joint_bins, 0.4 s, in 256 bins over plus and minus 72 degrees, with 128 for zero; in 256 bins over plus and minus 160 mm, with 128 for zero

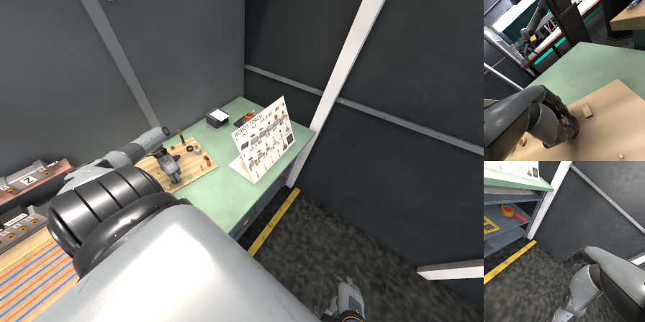R joints -47 17 -28 123 -22 -39 30, 294 -197 834, 1 1 -100, 100 0 1, 96, tips 17 -13 122, 29 106 123, 6 107 125, -18 107 121. L joints -15 59 8 63 95 -93 -130, 225 603 838, 0 0 -100, 5 100 0, 15, tips 17 -31 123, 25 -63 125, 6 -63 124, -13 -41 58. Torso joints 795. Base. Head 40 52. Camera 108 49 1544, 48 40 -78, 64 -77 0

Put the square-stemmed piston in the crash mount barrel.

128 128 128 128 128 128 128 255 128 128 128 128 128 128 128 128 128 128 128 128 131 134 133 133 132 121 140 1 128 128 128 128 128 128 128 128 128 128 128 128 128 128 128 128 128 128
